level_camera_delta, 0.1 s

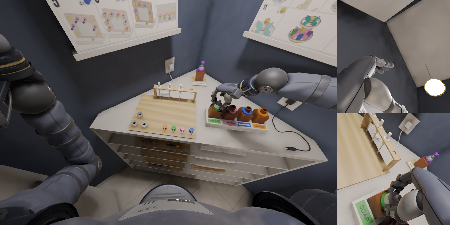R 233 402 369, -1 100 0, -46 0 89, 25, tips 15 26 124, 24 64 125, 6 68 125, -10 40 59, -21 40 53. L -232 -43 208, 62 -70 35, 67 71 24, 96, tips 15 12 123, 21 -106 124, 4 -106 125, -13 -107 122, -28 -104 102. Camera 1392, 0 78 62, 100 0 0

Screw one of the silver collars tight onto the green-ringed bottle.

R500500501500540500485t501515496i499495499m500492498r500501499l500501498 L500500501500500500500
